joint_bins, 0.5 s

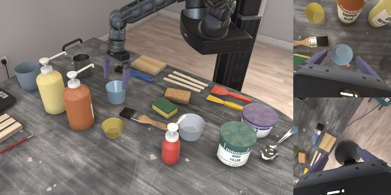R joints -47 20 -4 97 -13 78 48, 389 43 1062, 0 0 -100, 0 -100 0, 110. L joints 39 40 28 77 -46 60 38, 591 444 857, 11 8 -99, 59 -80 0, 110. Torso joints 521. Camera 591 1384 1502, -11 -77 -62, -99 14 0

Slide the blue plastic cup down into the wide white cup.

128 128 128 128 128 128 128 255 128 134 123 132 124 118 132 255 128
